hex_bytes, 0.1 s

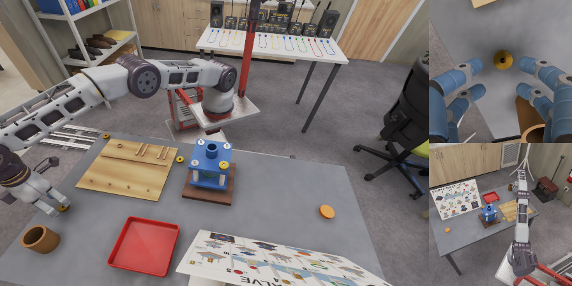R -470 573 261, 0 100 0, 91 0 -42, 41, tips 18 -28 147, 18 29 146, -18 28 146, -18 -28 146. Base. Camera 1422, 3 73 68, 100 -4 0

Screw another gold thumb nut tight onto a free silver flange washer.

7E4808810800800800ADF800800800800800800800800800800800800800800800
